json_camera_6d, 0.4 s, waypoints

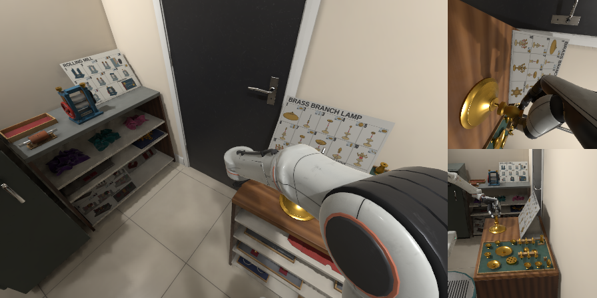R 294 124 692, 80 60 8, 38 -61 70, 7, tips 25 46 177, 24 85 178, 9 63 89, -15 61 79, -31 59 72. Base. Camera 1459, 0 -75 -67
{"arm": {"position": [0.294, 0.124, 0.692], "rotation": [-0.462, 0.526, 0.714, 0.384, -0.608, 0.695], "gripper": 0.007, "thumb": [0.025, 0.046, 0.177], "index": [0.024, 0.085, 0.178], "middle": [0.009, 0.063, 0.089], "ring": [-0.015, 0.061, 0.079], "little": [-0.031, 0.059, 0.072]}, "base": [0.000, 0.000, 0.000]}

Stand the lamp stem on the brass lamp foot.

{"arm": {"position": [0.294, 0.121, 0.696], "rotation": [-0.462, 0.526, 0.714, 0.384, -0.608, 0.695], "gripper": 0.000, "thumb": [0.028, 0.075, 0.166], "index": [0.027, 0.059, 0.168], "middle": [0.009, 0.063, 0.090], "ring": [-0.014, 0.061, 0.079], "little": [-0.030, 0.059, 0.073]}, "base": [0.000, 0.000, 0.000]}
